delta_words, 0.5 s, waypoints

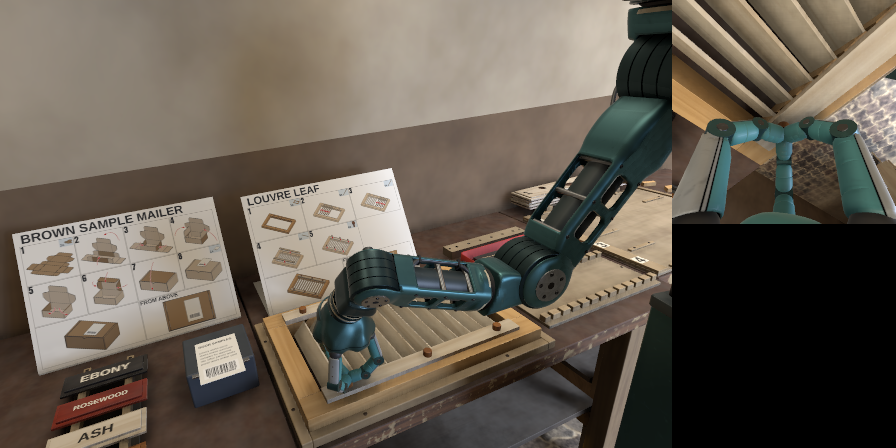R -18 513 536, -1 100 0, 61 1 -79, 0, tips 0 -8 135, 6 4 135, -6 3 135. Base. Camera 1369, -3 38 92, 100 8 0

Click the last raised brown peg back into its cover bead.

R left 3 up 39 away 4 tipaway 0 open 53t500474503i524513502m476514502 B500500500
